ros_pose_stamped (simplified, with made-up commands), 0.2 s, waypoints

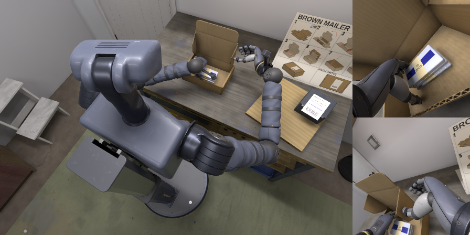R 620 -122 983, 5 92 -38, 100 -5 0, 51, tips 16 13 124, 21 78 125, 4 79 125, -12 79 122, -27 81 109. L 559 66 817, 3 28 -96, -100 2 -3, 87, tips 13 5 124, 22 -99 126, 4 -97 125, -13 -97 121, -27 -95 107. Base. Camera -80 -258 1722, 32 29 -90, 49 -86 -11
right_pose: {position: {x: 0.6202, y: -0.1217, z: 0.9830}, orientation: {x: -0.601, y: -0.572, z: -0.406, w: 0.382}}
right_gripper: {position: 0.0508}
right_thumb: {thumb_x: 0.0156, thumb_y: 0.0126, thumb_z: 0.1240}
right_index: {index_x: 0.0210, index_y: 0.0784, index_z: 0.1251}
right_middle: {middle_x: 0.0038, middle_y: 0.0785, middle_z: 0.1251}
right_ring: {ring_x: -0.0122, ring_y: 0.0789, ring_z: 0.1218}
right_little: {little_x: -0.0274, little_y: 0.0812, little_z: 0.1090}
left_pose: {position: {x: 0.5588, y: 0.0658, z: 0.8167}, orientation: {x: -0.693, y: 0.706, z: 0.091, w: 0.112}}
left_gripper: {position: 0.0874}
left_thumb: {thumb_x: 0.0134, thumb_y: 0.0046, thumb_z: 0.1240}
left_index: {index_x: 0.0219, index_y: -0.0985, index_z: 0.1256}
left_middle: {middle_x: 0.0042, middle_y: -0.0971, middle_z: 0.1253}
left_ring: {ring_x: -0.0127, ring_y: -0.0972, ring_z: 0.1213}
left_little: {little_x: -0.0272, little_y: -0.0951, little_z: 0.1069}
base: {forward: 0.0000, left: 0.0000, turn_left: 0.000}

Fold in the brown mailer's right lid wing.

right_pose: {position: {x: 0.6234, y: -0.1145, z: 0.9820}, orientation: {x: -0.569, y: -0.603, z: -0.365, w: 0.424}}
right_gripper: {position: 0.0513}
right_thumb: {thumb_x: 0.0164, thumb_y: 0.0134, thumb_z: 0.1245}
right_index: {index_x: 0.0210, index_y: 0.0778, index_z: 0.1256}
right_middle: {middle_x: 0.0038, middle_y: 0.0780, middle_z: 0.1256}
right_ring: {ring_x: -0.0122, ring_y: 0.0787, ring_z: 0.1217}
left_pose: {position: {x: 0.5574, y: 0.0690, z: 0.7997}, orientation: {x: -0.696, y: 0.703, z: 0.096, w: 0.112}}
left_gripper: {position: 0.0719}
left_thumb: {thumb_x: 0.0273, thumb_y: -0.0043, thumb_z: 0.1259}
left_index: {index_x: 0.0219, index_y: -0.0925, index_z: 0.1266}
left_middle: {middle_x: 0.0041, middle_y: -0.0973, middle_z: 0.1253}
left_little: {little_x: -0.0274, little_y: -0.0972, little_z: 0.1057}
base: {forward: 0.0000, left: 0.0000, turn_left: -0.001}
